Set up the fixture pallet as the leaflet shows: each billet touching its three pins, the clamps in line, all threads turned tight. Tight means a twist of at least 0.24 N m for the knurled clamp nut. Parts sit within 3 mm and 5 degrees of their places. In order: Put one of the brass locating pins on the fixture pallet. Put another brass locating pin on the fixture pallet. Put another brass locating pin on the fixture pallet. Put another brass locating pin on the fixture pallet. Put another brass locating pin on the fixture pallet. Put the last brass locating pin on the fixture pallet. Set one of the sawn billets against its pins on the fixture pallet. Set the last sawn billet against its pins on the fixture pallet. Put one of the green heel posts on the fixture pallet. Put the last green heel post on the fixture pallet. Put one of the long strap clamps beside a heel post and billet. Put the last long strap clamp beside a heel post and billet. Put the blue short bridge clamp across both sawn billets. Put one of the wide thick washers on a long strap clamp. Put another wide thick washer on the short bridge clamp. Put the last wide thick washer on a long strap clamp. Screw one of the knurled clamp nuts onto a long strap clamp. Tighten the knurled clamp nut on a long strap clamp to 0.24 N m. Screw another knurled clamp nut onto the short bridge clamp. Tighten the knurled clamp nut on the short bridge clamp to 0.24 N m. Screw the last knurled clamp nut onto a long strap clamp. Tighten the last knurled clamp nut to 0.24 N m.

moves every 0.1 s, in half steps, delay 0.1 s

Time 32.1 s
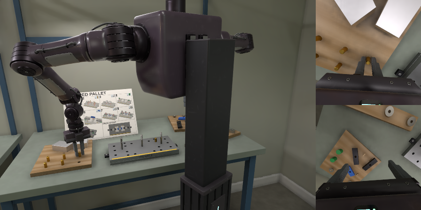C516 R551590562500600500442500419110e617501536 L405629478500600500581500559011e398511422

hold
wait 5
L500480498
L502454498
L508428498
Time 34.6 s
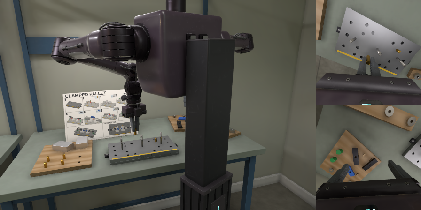C516 R552591562500600500442500419110e617502536 L479604491500600499581500559011e419506469

L598520515e585514571
L583546512
L563566508
L535566502e537558510
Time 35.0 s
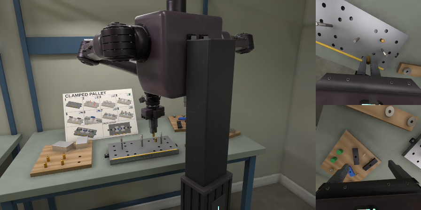C516 R552591562500600500442500419110e617502536 L499612494500600499581501559011e435513481

L512556499e518548498
L499540496
L499526496
L500524498
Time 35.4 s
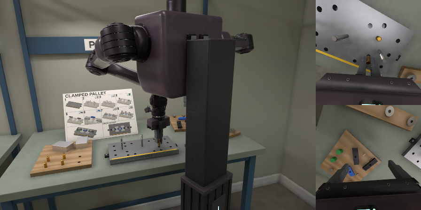C516 R551590562500600500442500419110e617502536 L502623495500600500581500559011e438520480

L500526498
L500516498
hold
hold
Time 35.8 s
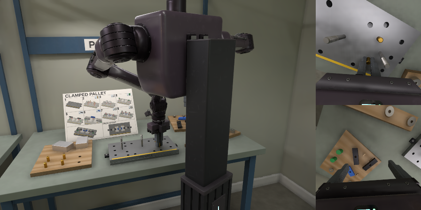C516 R552590562500600500442500419110e617501536 L502627495500600500581500559011e439522480

L499504496500500500518
hold
hold
hold
L500498498
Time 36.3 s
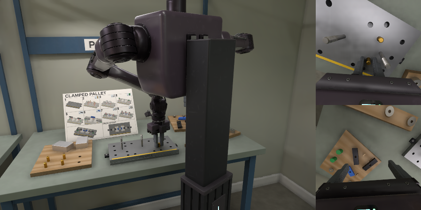C516 R552591562500600500442500419110e617502536 L502627495500600500581500559029e439522480

hold
L499484496
L497458497
L484446493
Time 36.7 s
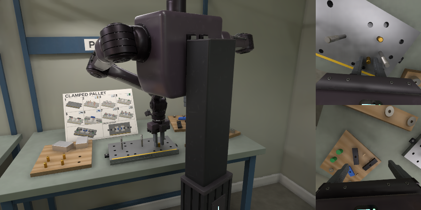C516 R552590562500600500442500419110e617501536 L502623495500600500581500559029e438520480

L464448487
L440462479
L413482470
L398494463
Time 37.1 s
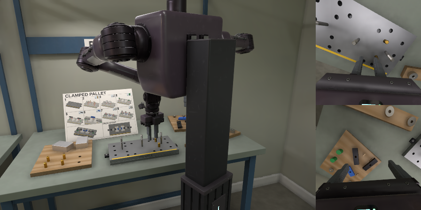C516 R552591562500600500442500419110e617502536 L489615491500600500581500559029e425513474

L396496464e423466431
L396496466
L398496465
L398496463
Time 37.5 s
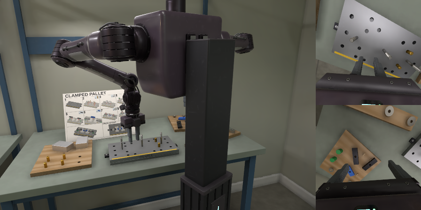C516 R551590562500600500442500419110e617501536 L466614484500600500581500559029e409506456

L398496463
L398496465e458490395
L396496466e465496389
L396498464e477504388
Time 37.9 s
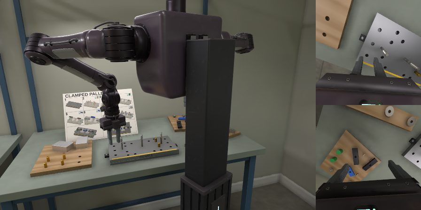C516 R551590562500600500442500419110e617501536 L443614476500600500581500559029e399503433

L396496466
L398496463
L396496466e500498416
L396496466e506506427
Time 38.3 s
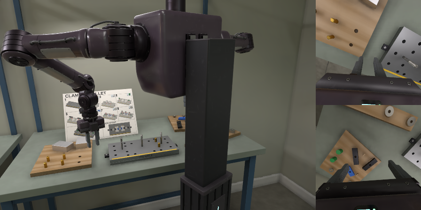C516 R551591562500600500442500419110e617501536 L420613469500600500581500559029e397502411

L398496465e506496443
L400498467
L407502469
L427512477
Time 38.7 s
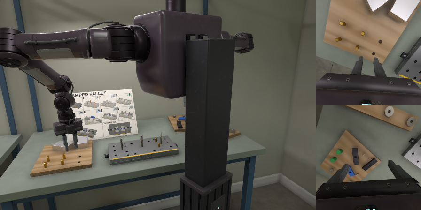C516 R551590562500600500442500419110e617501536 L398613462500600500581500559029e399502400

L458526487
L482528492
hold
hold
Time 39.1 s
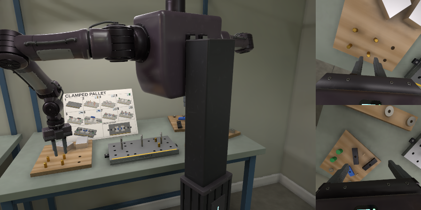C516 R551590562500600500442500419110e617501536 L392618460500600500581500559029e399503401

hold
hold
hold
L502516498
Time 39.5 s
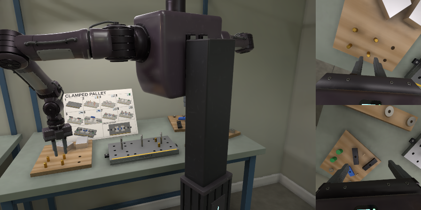C516 R551590562500600500442500419110e617501536 L392618460500600500581500559029e399503401

L502532498
L502538498
L500534500
L502530498
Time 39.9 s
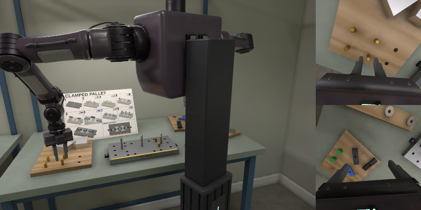C516 R551590562500600500442500419110e617501536 L392625460500600500581500559029e398506405

L502526498
L502514498
hold
hold
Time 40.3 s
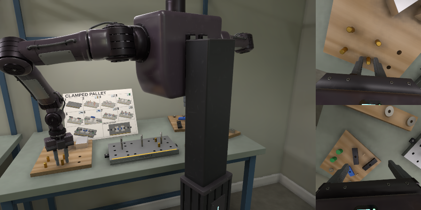C516 R551590562500600500442500419110e617501536 L392629460500600500581500559029e398508406

L502498498502500500471
hold
hold
L500500500
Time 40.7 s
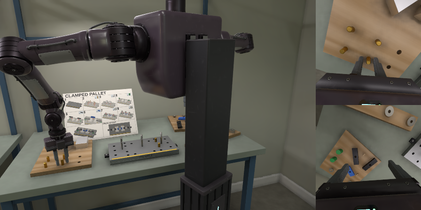C516 R551590562500600500442500419110e617501536 L392629460500600500581500559020e398508406

hold
hold
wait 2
L502478498
L502454500
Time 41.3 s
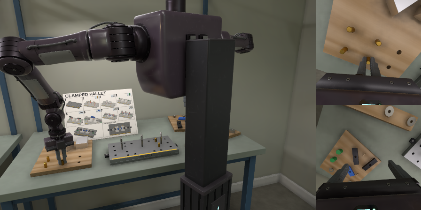C516 R551590562500600500442500419110e617501536 L392628460500600500581500559011e399507405

L504430501
L513414503
L534414513
L557426526498500500500
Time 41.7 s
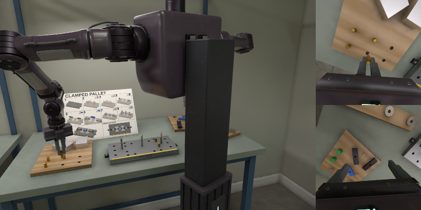C516 R551590562500600500442500419110e617501536 L394612461500600501581499559011e400502398

L576452538
L587478548
L593494551e487498572
L595500549e491500580
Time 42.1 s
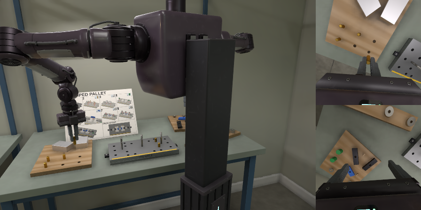C516 R551590562500600500442500419110e617501536 L411604471500600500581500559011e398501408

L594500547e496504585
L594500547
L592500547
L592500547
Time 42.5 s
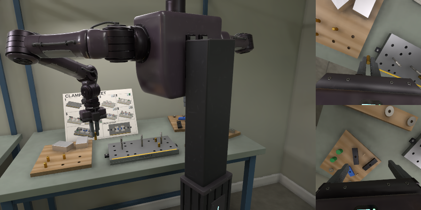C516 R551590562500600500442500419110e617502536 L432604482500600500581500559011e398503428

L593500549
L593500549
L592500547e540512598
L592500547e548508596
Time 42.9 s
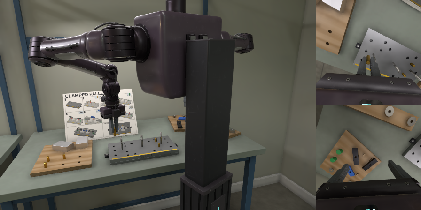C516 R551590562500600500442500419110e617501536 L452604493500600500581500559011e405506449

L592500547
L590502547
L590508547e570498585
L588518544e577500579
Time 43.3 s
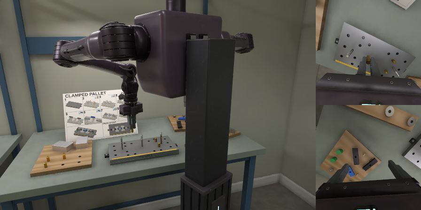C516 R552591562500600500442500419110e617501536 L473605504500600499581500559011e419508469

L572542537e570524558
L555564527
L530564514
L509554504e519544502
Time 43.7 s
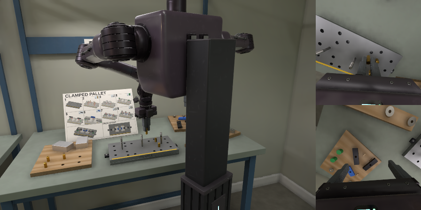C516 R552591562500600500442500419110e617501536 L488616512500600499581501559011e432515478

L500538498
L499526496
L499524496
L500526498
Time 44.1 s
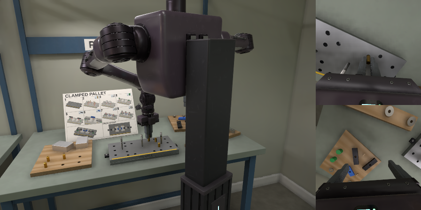C516 R551590562500600500442500419110e617501536 L488624512500600500581500559011e433520477

L500516498
hold
hold
L499502496500500500518
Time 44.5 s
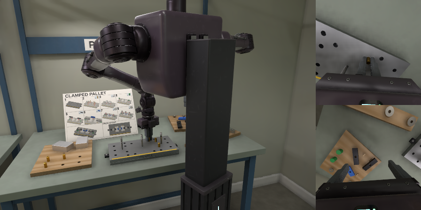C516 R552590562500600500442500419110e617501536 L488627512500600500581500559011e434522477

hold
hold
hold
hold
L500498498
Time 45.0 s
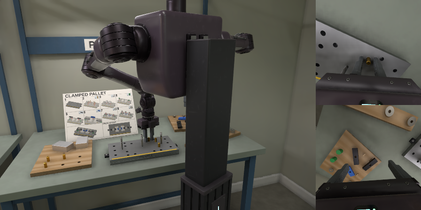C516 R552591562500600500442500419110e617501536 L488627512500600500581500559029e434522477

L500492498
L500474498
L495454495
L481446490
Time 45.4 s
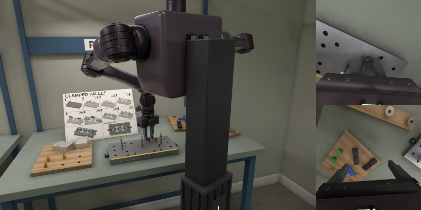C516 R552591562500600500442500419110e617501536 L488622512500600500581500559029e432519477

L461452482
L434470470
L414486464
L405494460
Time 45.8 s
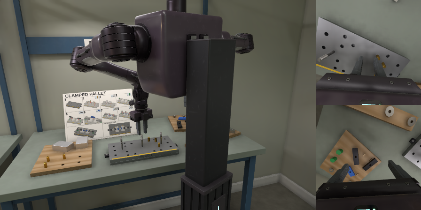C516 R552591562500600500442500419110e617501536 L474615507500600500581500559029e420513469

L403496460
L405498460e446476434
L407496461e452474433
L407496459e458478430
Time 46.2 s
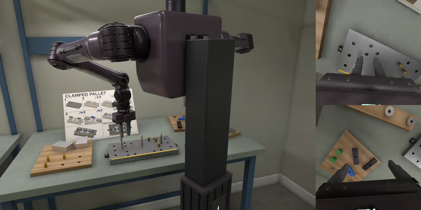C516 R551590562500600500442500419110e617501536 L453614499500600500581500559029e408508454

L405496460e461476427
L403496460
L403496460
L405496460
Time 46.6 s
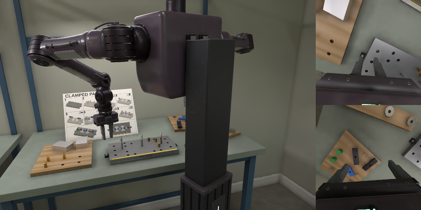C516 R551590562500600500442500419110e617501536 L432614491500600500581500559029e400504437

L405496460
L403494462
L405496462
Re497502507 L405496460e496500444
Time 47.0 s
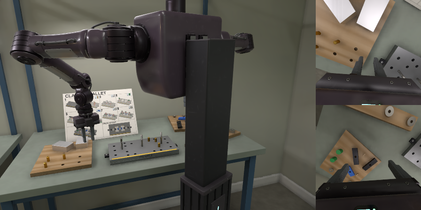C516 R551590562500600500442500419110e617501536 L411613482500600500581500559029e397501422

L405496462e499506449
L412500462e500504465
L423506468e502498479
L451520480
